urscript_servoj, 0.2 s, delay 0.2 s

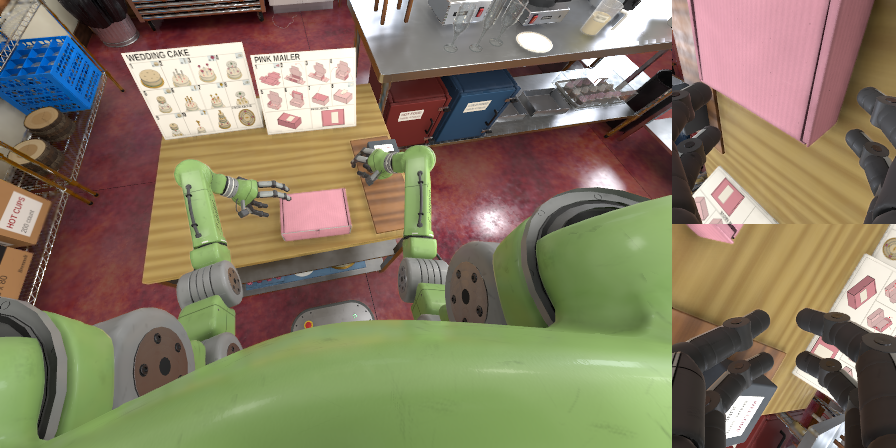R joints 16 -19 55 66 61 -86 -36, 609 -184 938, 58 40 -71, 49 52 70, 18, tips 18 -17 146, 18 17 146, -18 17 147, -18 -17 146. L joints 10 -6 56 45 83 -124 -50, 536 129 905, 1 -65 -76, -3 76 -65, 105, tips 18 61 147, 18 -60 147, -18 -59 147, -18 59 147. Torso joints 776. Base. Camera 116 11 1600, 40 -9 -91, -19 -98 2
servoj([0.2740, -0.3349, 0.9678, 1.1493, 1.0601, -1.5013, -0.6253]) # right
rq_move(219) # right
set_thumb([0.018, -0.017, 0.146]) # right
set_index([0.018, 0.017, 0.146]) # right
set_middle([-0.018, 0.017, 0.147]) # right
set_ring([-0.018, -0.017, 0.146]) # right
servoj([0.1812, -0.0974, 0.9740, 0.7843, 1.4498, -2.1589, -0.8799]) # left
rq_move(43) # left
set_thumb([0.018, 0.061, 0.147]) # left
set_index([0.018, -0.060, 0.147]) # left
set_middle([-0.018, -0.059, 0.147]) # left
set_ring([-0.018, 0.059, 0.147]) # left
set_torso([0.776])
set_base([0.000, 0.000, 0.0000])

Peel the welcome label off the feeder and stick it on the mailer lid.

servoj([0.3673, -0.4323, 0.9096, 1.2047, 0.7567, -1.1064, -0.3440]) # right
rq_move(216) # right
set_thumb([0.018, -0.018, 0.147]) # right
set_index([0.018, 0.017, 0.147]) # right
set_middle([-0.018, 0.018, 0.147]) # right
set_ring([-0.018, -0.018, 0.147]) # right
servoj([0.1999, -0.0434, 0.9431, 0.7396, 1.4827, -2.1780, -0.9342]) # left
rq_move(62) # left
set_thumb([0.018, 0.056, 0.147]) # left
set_index([0.018, -0.055, 0.147]) # left
set_middle([-0.018, -0.052, 0.147]) # left
set_ring([-0.018, 0.053, 0.147]) # left
set_base([0.000, 0.000, -0.0001])
